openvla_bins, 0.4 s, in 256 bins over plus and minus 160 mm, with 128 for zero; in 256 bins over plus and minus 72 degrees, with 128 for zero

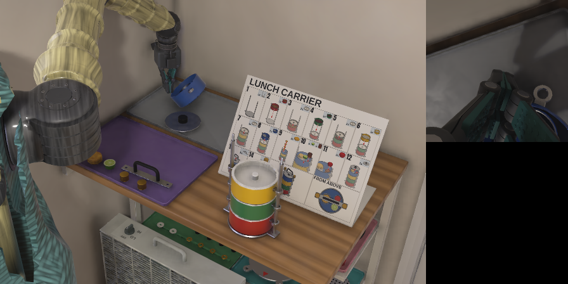R -156 -194 2086, -4 80 60, 93 -19 31, 0. Base. Camera 1985, 2 -81 -59

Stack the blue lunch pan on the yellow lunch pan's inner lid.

135 127 125 128 128 128 0 128 128 128
